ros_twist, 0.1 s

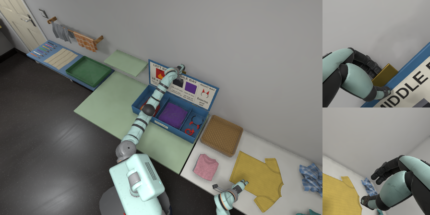R 547 -237 312, 50 0 -87, 87 1 50, 35, tips 12 16 105, 18 63 106, 3 63 105. L 687 589 419, 40 23 -89, -77 -44 -46, 28, tips 13 -19 105, 18 -60 106, 4 -60 105. Base. Camera 60 -181 1385, 28 48 -83, 87 -49 1

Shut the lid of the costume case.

right_twist: {linear: {x: 0.000, y: 0.000, z: 0.000}, angular: {x: 0.00, y: 0.00, z: 0.00}}
right_gripper: {position: 0.035}
right_thumb: {thumb_x: 0.000, thumb_y: 0.000, thumb_z: 0.000}
right_index: {index_x: 0.000, index_y: 0.000, index_z: 0.000}
right_middle: {middle_x: 0.000, middle_y: 0.000, middle_z: 0.000}
left_twist: {linear: {x: 0.000, y: 0.000, z: 0.000}, angular: {x: 0.00, y: 0.00, z: 0.00}}
left_gripper: {position: 0.023}
left_thumb: {thumb_x: 0.000, thumb_y: -0.030, thumb_z: -0.010}
left_index: {index_x: 0.000, index_y: 0.030, index_z: 0.000}
left_middle: {middle_x: 0.000, middle_y: -0.010, middle_z: 0.000}
cmd_vel: {linear: {x: 0.000, y: 0.000}, angular: {z: 0.00}}
